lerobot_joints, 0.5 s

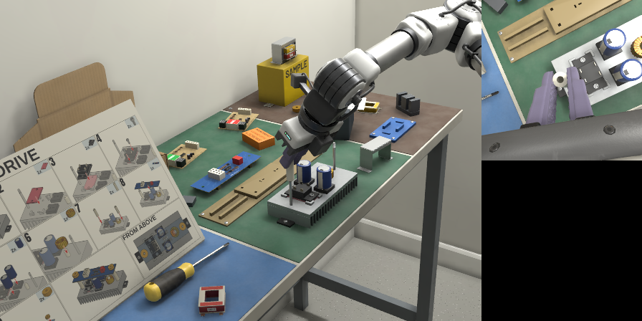R joints 26 108 -78 132 -103 92 100, 607 255 135, 56 9 -82, 15 -99 0, 13. Torso joints 615. Base. Camera -306 831 697, 79 -41 -46, -49 -87 -7
{"j1.pos": 25.7, "j2.pos": 107.8, "j3.pos": -78.3, "j4.pos": 132.5, "j5.pos": -103.2, "j6.pos": 92.2, "j7.pos": 100.0, "grip.pos": 12, "t1.pos": 614.6, "forward.pos": 0.0, "left.pos": 0.0, "turn_left.pos": 0.0}

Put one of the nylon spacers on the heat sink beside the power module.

{"j1.pos": 25.5, "j2.pos": 107.3, "j3.pos": -79.7, "j4.pos": 132.9, "j5.pos": -104.4, "j6.pos": 91.7, "j7.pos": 100.7, "grip.pos": 8, "t1.pos": 614.7, "forward.pos": 0.0, "left.pos": 0.0, "turn_left.pos": 0.0}
